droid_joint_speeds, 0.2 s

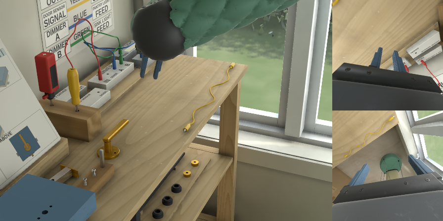R joints 127 19 -143 120 109 -42 76, 637 -68 341, 0 0 -100, 0 -100 0, 110. L joints 59 46 -82 97 52 -75 17, 800 264 102, 22 10 -97, 61 77 22, 30. Torso joints 882. Camera -252 1356 795, 59 -65 -48, -75 -66 -2

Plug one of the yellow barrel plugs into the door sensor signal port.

[0.00, 0.00, 0.00, 0.00, 0.00, 0.00, 0.00, 0.00, 0.14, 0.03, -0.32, 0.21, 0.21, -0.70, -0.40, 0.73, 0.001]
